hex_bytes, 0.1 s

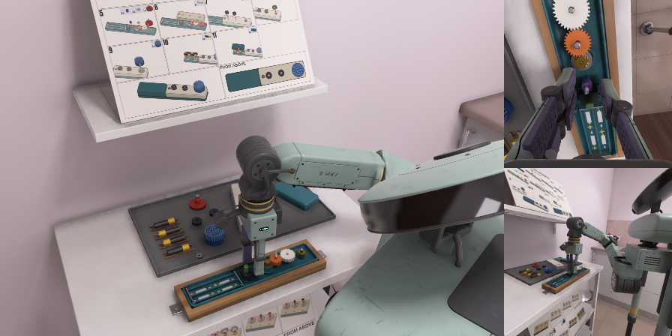R 18 694 701, 0 100 0, 30 0 -95, 27. Base. Camera 1611, 1 55 83, 100 -1 0

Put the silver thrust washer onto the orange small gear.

8008017BF800800800C55800800800
